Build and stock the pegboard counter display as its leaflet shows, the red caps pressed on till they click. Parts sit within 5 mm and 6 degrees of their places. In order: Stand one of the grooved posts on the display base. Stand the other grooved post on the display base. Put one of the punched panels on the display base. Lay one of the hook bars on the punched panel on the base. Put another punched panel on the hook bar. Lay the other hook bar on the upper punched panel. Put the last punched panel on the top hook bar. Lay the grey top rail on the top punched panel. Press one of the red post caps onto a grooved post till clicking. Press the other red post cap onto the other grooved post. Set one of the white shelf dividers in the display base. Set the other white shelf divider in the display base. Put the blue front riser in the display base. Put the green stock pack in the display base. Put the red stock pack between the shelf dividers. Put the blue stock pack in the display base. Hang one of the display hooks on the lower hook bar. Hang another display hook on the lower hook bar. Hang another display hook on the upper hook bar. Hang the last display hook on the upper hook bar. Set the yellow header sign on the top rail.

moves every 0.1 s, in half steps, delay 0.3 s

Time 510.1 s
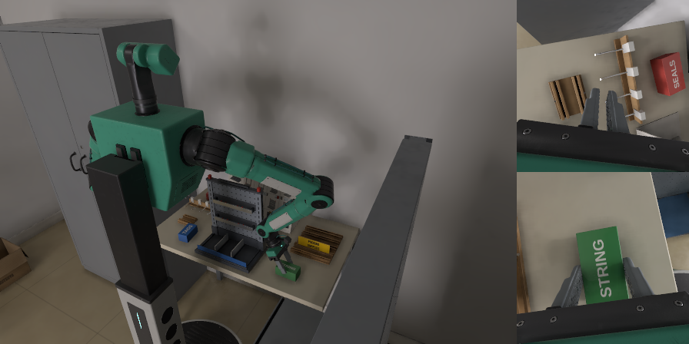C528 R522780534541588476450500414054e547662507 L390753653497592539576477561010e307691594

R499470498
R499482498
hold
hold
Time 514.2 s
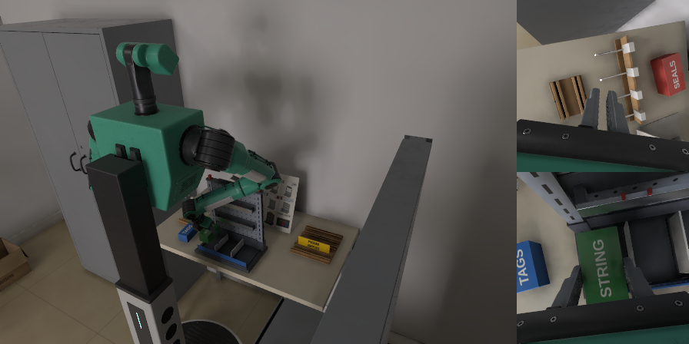C528 R430759579523588541587500451054e502673561 L390753653497592539576477561010e307691594

R512526512
R509528505
R505526502
R502522499e498512487
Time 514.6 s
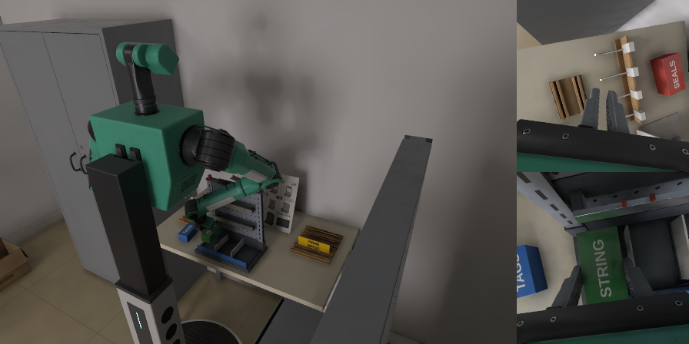C528 R432762582523589541587500451054e503673560 L390753653497592539576477561010e307691594

R502518499e502516481
R502516499e503518479
R501514497e502518481
R499516498
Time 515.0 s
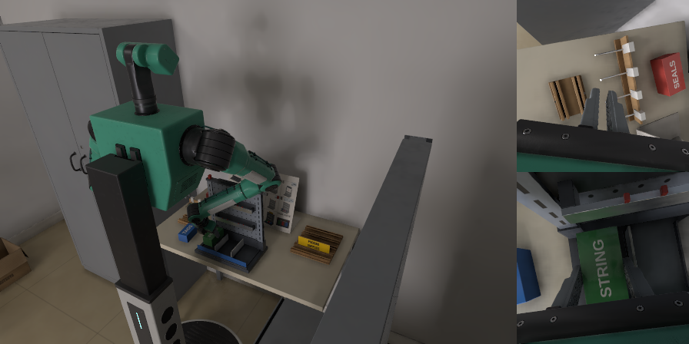C528 R433768583523589541587500451054e502675558 L390753653497592539576477561010e307691594

R499518498
R501514497
R501510497
hold
